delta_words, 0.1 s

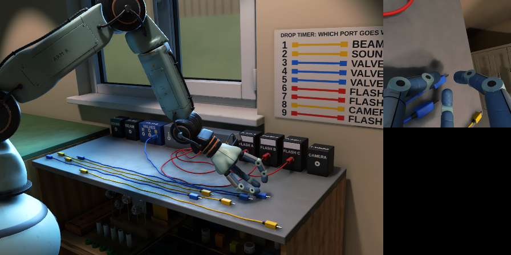R 158 443 986, 75 65 -15, 15 -38 -91, 24, tips 0 -20 146, 17 10 146, -18 10 147. Base. Camera 484, -2 27 96, 100 6 0

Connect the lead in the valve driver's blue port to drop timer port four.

R right 3 down 10 near 2 ccw 6 open 1i500500500m500500500 B500500500
